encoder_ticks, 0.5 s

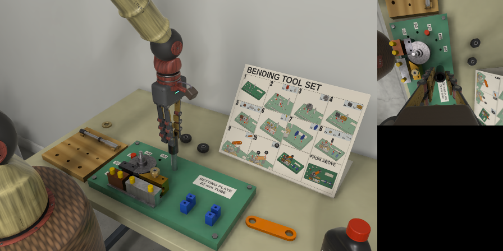R joints -4 2 40 103 0 36 -97, 496 33 160, 0 0 -100, 98 19 0, 29. Torso joints 275. Base. Camera -3 -655 754, 53 65 -55, 76 -65 -3
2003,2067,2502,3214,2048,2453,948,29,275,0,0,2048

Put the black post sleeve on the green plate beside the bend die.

2004,2085,2516,3209,2049,2427,946,0,275,0,0,2048
